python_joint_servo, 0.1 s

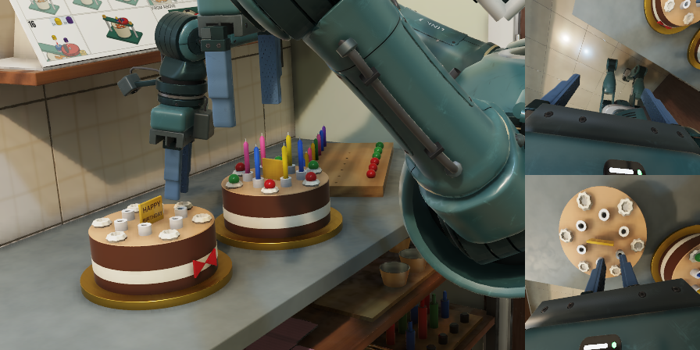R joints 117 12 -107 80 111 -80 53, 510 -13 131, 14 2 -99, 17 -99 0, 25. L joints 155 43 -112 110 141 -100 62, 307 173 287, 0 0 -100, 0 -100 0, 110. Torso joints 281. Base. Camera -16 891 427, 39 -88 -27, -92 -38 -6
right.servo_j([2.047, 0.213, -1.865, 1.391, 1.945, -1.401, 0.930])
right.gripper.move(0.025)
left.servo_j([2.702, 0.748, -1.948, 1.915, 2.458, -1.738, 1.083])
left.gripper.move(0.110)
torso.move(0.281)
base.move(0.000, 0.000, 0.000)

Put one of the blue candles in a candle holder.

right.servo_j([2.067, 0.324, -1.873, 1.402, 1.947, -1.435, 0.833])
left.servo_j([2.702, 0.746, -1.947, 1.912, 2.460, -1.740, 1.083])
torso.move(0.280)
